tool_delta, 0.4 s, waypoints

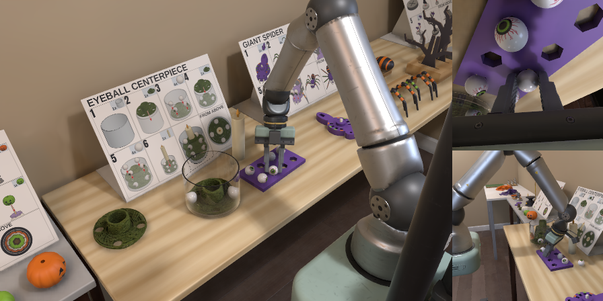R 110 760 932, -5 91 -42, 99 0 -11, 27. Base. Camera 788, -2 60 80, 100 4 0

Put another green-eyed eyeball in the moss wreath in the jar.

R496500497500529500473 B500500500
